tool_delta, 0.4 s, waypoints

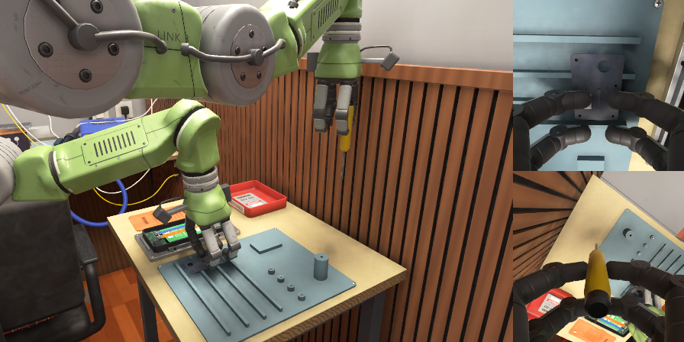R 134 157 630, 0 100 0, -38 0 -93, 11, tips 19 -14 130, 18 13 131, -18 6 130, -18 -6 130. L -79 385 604, 10 99 7, -54 0 84, 13, tips 18 15 131, 18 -14 130, -18 -14 131, -18 15 131. Base. Camera 1218, 0 34 94, 100 0 0

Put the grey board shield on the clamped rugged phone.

R500500500500500500489t499508496i507486492m500489492r500511493 L500500502500500500498t500498500i500501501m500502500r500498500 B500500500
